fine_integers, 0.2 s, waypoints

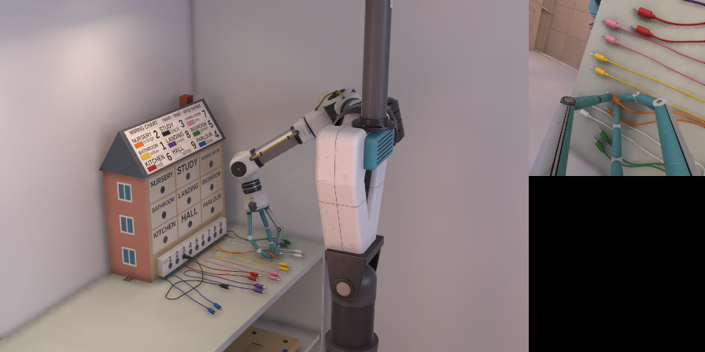R 431 -494 15, -34 6 -94, 92 -16 -35, 14, tips 0 -16 200, 10 6 200, -11 6 200. Base. Camera -472 1439 1011, 41 -85 -33, -90 -43 -1
43073,-49374,1490,-21831,-18349,3253,1368,0,-1565,19973,1047,604,19970,-1055,569,20020,0,0,0

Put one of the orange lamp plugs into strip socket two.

42886,-49305,1332,-21818,-18364,3248,0,0,-1165,19873,678,322,19954,-555,369,19820,-14,-6,1
